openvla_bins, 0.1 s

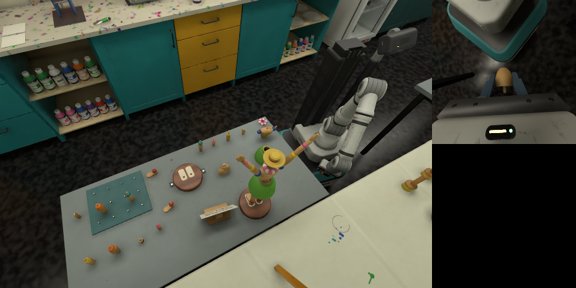R 631 160 1292, 5 28 96, 84 50 -19, 35. Base. Camera 1662, 1 -57 -82

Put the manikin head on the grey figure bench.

115 118 113 121 117 145 1 128 128 128
